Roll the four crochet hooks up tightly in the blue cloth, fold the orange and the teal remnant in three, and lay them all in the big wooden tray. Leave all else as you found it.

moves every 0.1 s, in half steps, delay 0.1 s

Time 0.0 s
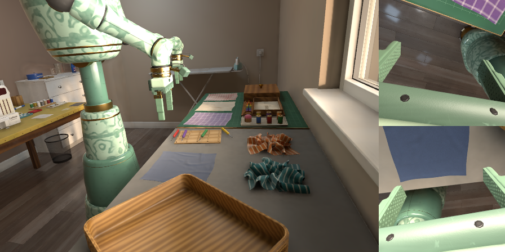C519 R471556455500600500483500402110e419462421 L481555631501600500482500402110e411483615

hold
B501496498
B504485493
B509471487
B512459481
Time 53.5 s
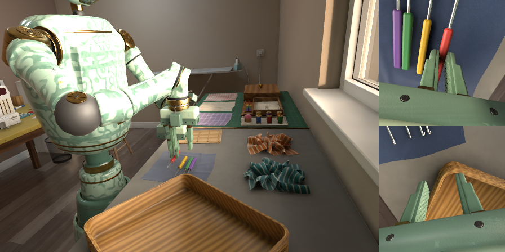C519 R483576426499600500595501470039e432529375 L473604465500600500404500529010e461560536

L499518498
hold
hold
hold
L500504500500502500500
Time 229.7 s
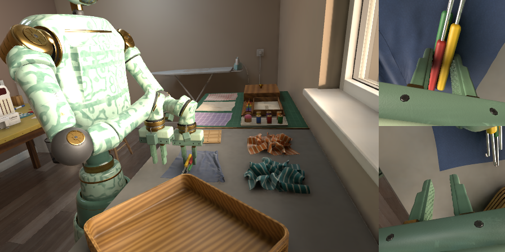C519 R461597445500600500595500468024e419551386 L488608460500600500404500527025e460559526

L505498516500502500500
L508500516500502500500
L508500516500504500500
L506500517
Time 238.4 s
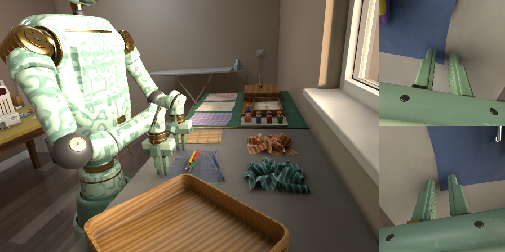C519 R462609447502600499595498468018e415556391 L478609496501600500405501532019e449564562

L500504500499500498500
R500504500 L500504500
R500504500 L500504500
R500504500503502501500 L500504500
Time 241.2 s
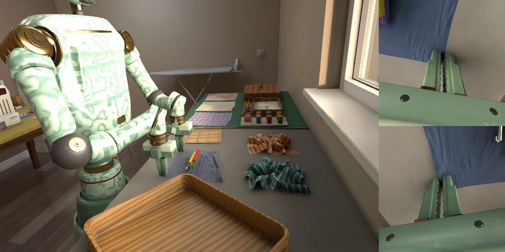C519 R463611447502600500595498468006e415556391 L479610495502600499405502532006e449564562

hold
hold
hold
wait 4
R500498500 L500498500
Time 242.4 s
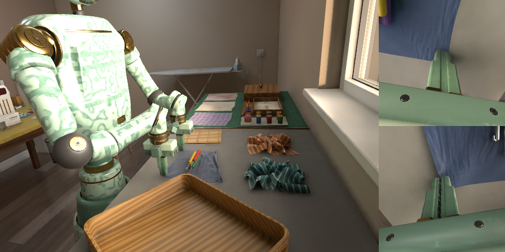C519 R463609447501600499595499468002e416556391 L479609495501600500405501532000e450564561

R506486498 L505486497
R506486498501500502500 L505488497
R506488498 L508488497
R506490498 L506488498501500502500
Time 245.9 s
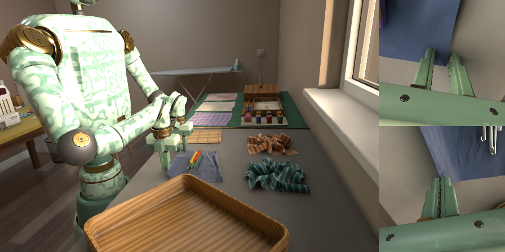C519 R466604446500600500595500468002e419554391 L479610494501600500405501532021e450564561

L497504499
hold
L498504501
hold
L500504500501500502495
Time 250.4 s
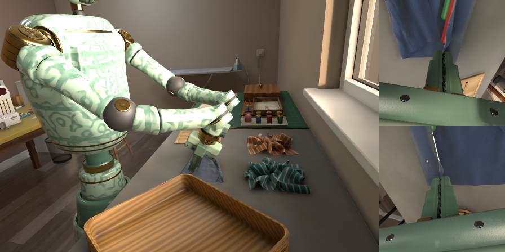C519 R488603439455588515584547472001e445539409 L504604486455588515416453528001e478545529

R499512498 L499510498500500504500
R498506501501500502500 L500506500
hold
hold
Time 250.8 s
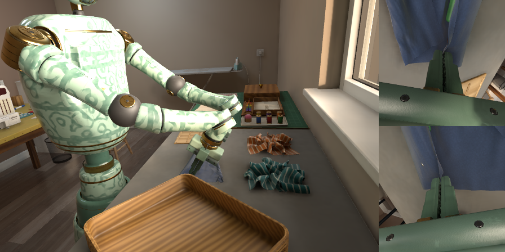C519 R488606439452586516582550473001e447538413 L504606486452586516418449528001e478543525

hold
hold
hold
R502502499 L500500500
R503504498 L502504499
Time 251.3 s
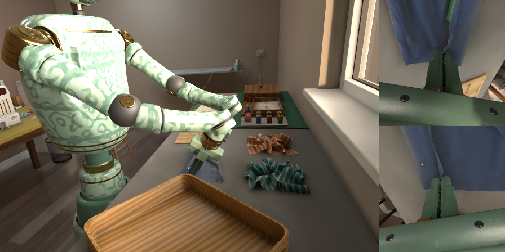C519 R488606439452586516582550473001e447538413 L504607486452586516418450528001e478543525

R503504498 L502504499502500499500
R503506498499500498500 L502504499
R505506497 L502504499
R503504498 L502504499
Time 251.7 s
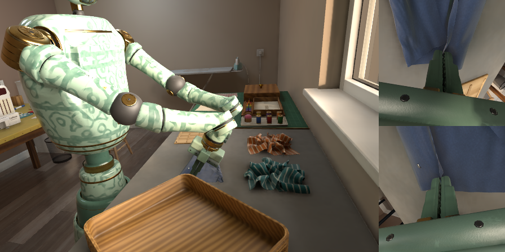C519 R489607438453587516582550472001e447538415 L505608486452586516418450527001e478543524

R502502499
hold
hold
hold
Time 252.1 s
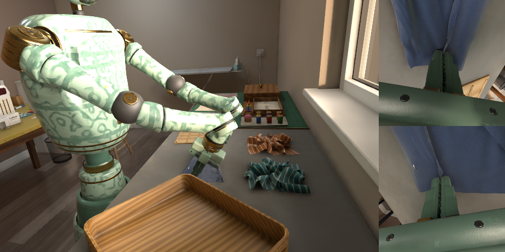C519 R490608438453587516582550472001e448537416 L505608486453587516418450527001e478543523

R500498500500500500510
R500496500500500500509
R503494501
R503494501
hold
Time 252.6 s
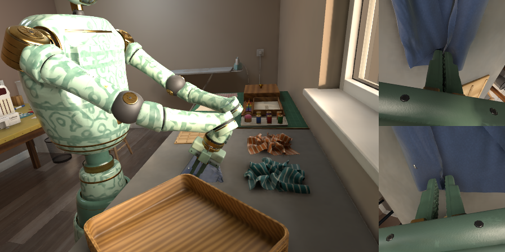C519 R490608438453587516582550472011e448537416 L505608486453587516418450527001e478543523

hold
hold
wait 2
R504488495499500498500
R510474494498500497506
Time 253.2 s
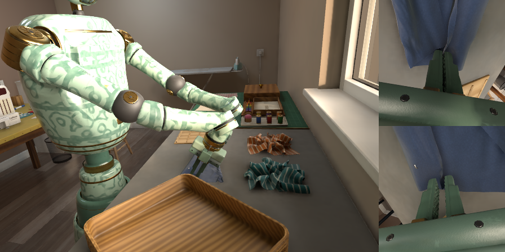C519 R490607438453587516582550472010e448537416 L505608486453587516418450527001e478543523

R511466495499500491500
R510466501500502486509
R503472517501504478500
R496476535503504475508
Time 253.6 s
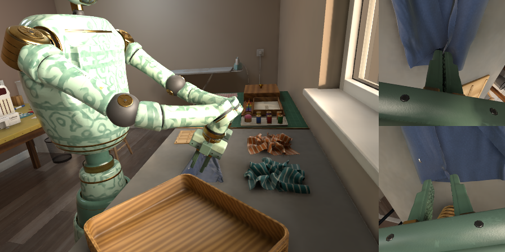C519 R493600437461591515586542471024e447537409 L505608486453586516418450527001e478543523

R492482550503504472500
R491486557505504471506
R492494559506504472500
R495498555506502475504
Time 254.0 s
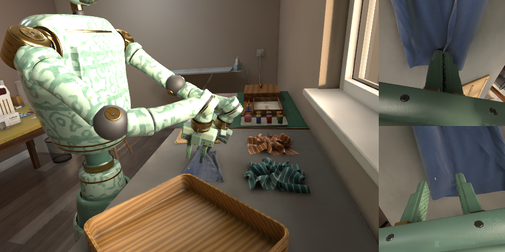C519 R491597448482597519592523469038e439543402 L505608486453586516418450527001e478543523

R498504553506500475500e475530513
R498506553507502477503e476530518
R499508548506502480500e479526516
R500510540504500483500
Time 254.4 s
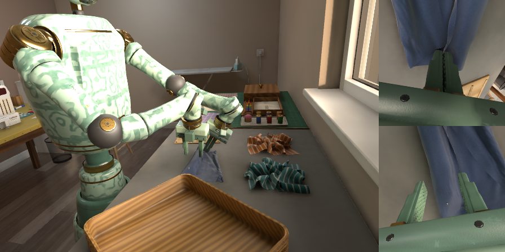C519 R491598460499597523594508468045e434549404 L505608486453586516418450527001e478542523

R500508531503500486500
R499506522501500490500
R500504512501500494500
hold
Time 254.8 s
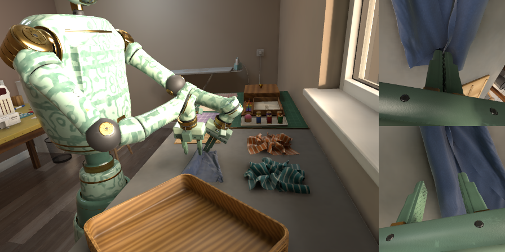C519 R491600466508597524595500468045e431553406 L505608486453587516418450527001e478542523

hold
hold
R499506498500500500503
R499512498500500500504
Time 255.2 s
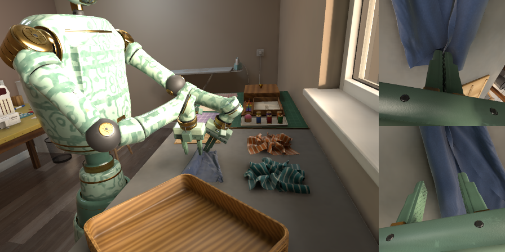C519 R491600466508597524595500468046e431553406 L505608486453587516418450527001e478542523

R501516497
R502514499
hold
R500502500
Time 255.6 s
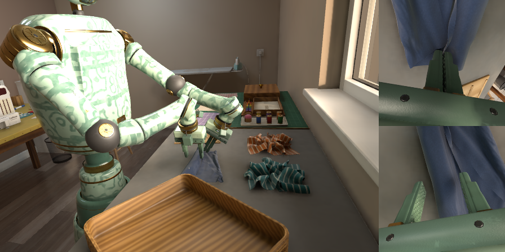C519 R492603465508597525595500468049e430554407 L505608486453587516418450527001e478542523

hold
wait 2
R500502500
R500508500
R498510501
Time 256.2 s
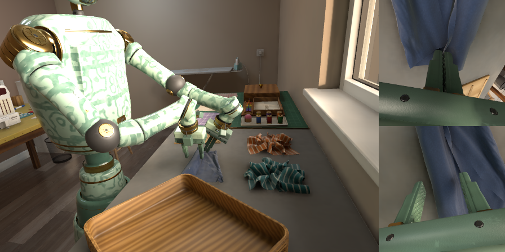C519 R492604465508597524595500468049e430554407 L505608486453587516418450527001e478542523

R498510501
R500510500
R500512500
R500512500
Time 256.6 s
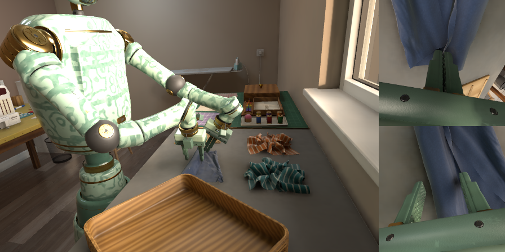C519 R492606465508597524595500468049e430554407 L505608486453587516418450527001e478542523

R498510501
R498510501
R500510500
hold
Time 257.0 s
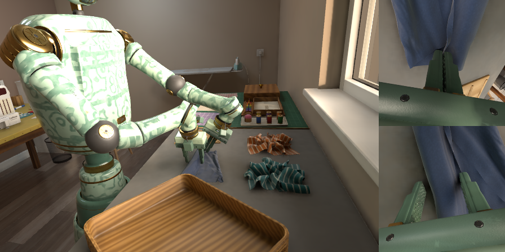C519 R492609465508597524595500468049e429555408 L505608486453587516418450527001e478542523

hold
R498500501
hold
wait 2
R502498499500500500497
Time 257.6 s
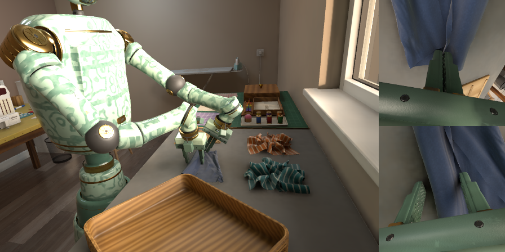C519 R492610465508597525595500468049e429555408 L505608486453587516418450527001e478542523

hold
R502500499500500500497
R502500499
R504500500500500500497
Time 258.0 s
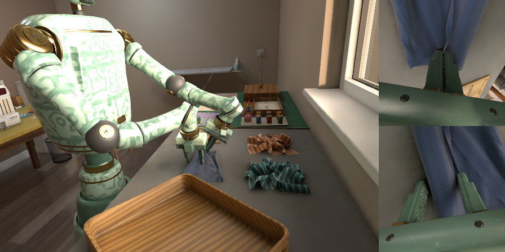C519 R492610465508597525595500468043e429555408 L505608486453587516418450527001e478542523

hold
R502498499500500500497
R502498499
R502498499500500500497
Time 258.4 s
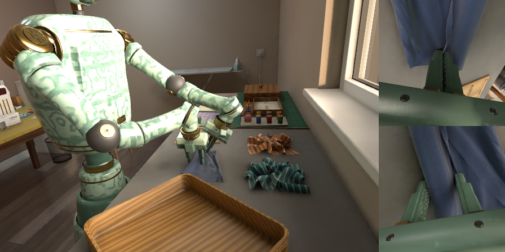C519 R493610465508597525595500468037e430554409 L505608486453587516418450527001e478542523

hold
R500500500500500500497
hold
R500500500500500500497
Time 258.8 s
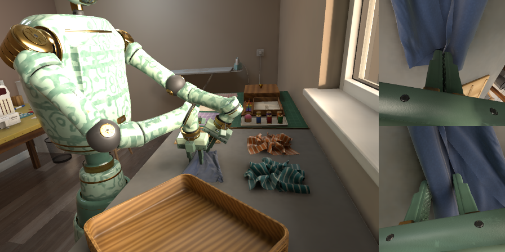C519 R493610465508597525595500468032e430554409 L505608486453587516418450527001e478542523

hold
R498498501499500498497
hold
R499500498500500500500
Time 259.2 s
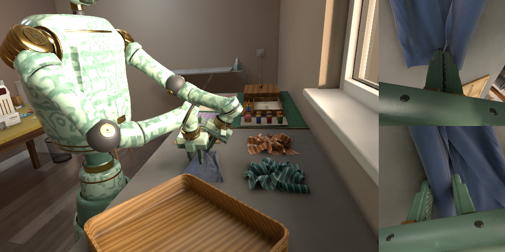C519 R493609465509597524595500468027e430554409 L505608486453587516418450527001e478542523

hold
hold
hold
hold
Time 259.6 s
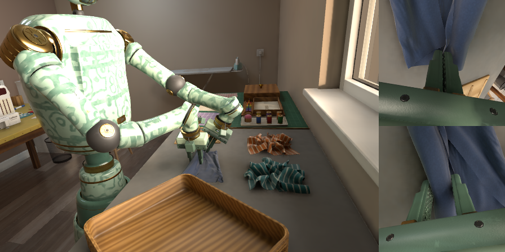C519 R493609465508597524595500468027e430554409 L505608486453587516418450527001e478542523

hold
hold
hold
hold
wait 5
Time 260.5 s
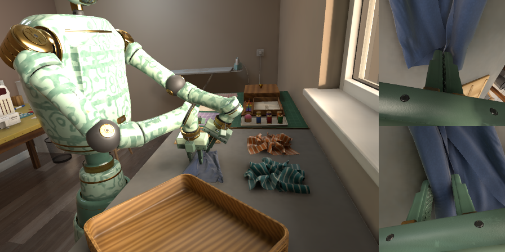C519 R493610465508597524595500468027e430554409 L505608486453587516418450527001e478542523

hold
hold
L500500500500500500510
L500498500500500500506
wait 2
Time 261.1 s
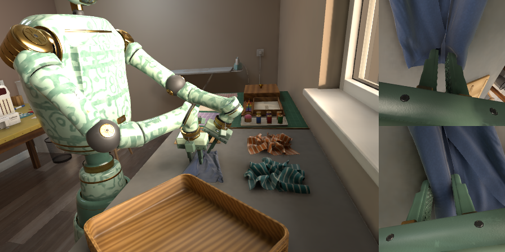C519 R493610465508597524595500468027e430554409 L505608486453587516418450527005e478542523

L500498500500500500506
L500496500
L502496499
hold
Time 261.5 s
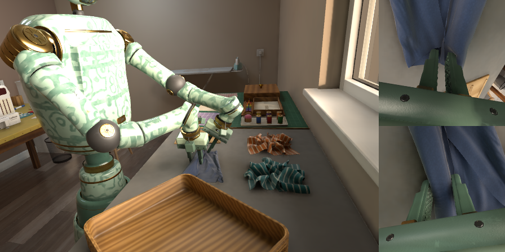C519 R493610465508597524595500468027e430554409 L505608486453587516418450527011e478542523

L500498500
hold
hold
hold
hold
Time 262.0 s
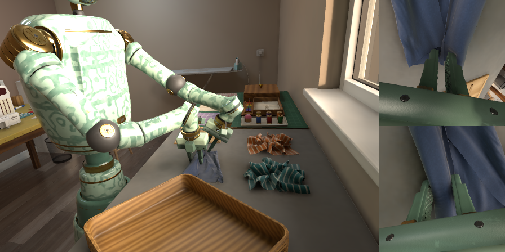C519 R493610465508597524595500468027e430554409 L505608486453587516418450527011e478542522

hold
hold
R498500501500500500505 L504490500499500498500
R498500501500500500503 L512482500498500497500
